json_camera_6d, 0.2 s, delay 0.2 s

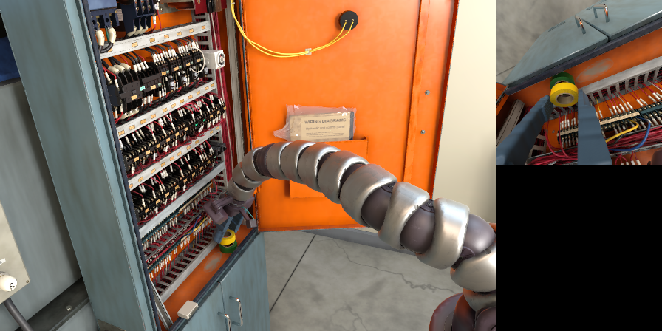R -100 236 1338, -33 72 61, -65 30 -70, 60. Camera 833, -7 -90 -42
{"arm": {"position": [-0.100, 0.236, 1.338], "rotation": [0.682, 0.631, -0.370, -0.653, 0.297, -0.697], "gripper": 0.060}}

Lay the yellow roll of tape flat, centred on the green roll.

{"arm": {"position": [-0.097, 0.244, 1.342], "rotation": [0.682, 0.631, -0.370, -0.654, 0.300, -0.695], "gripper": 0.051}}
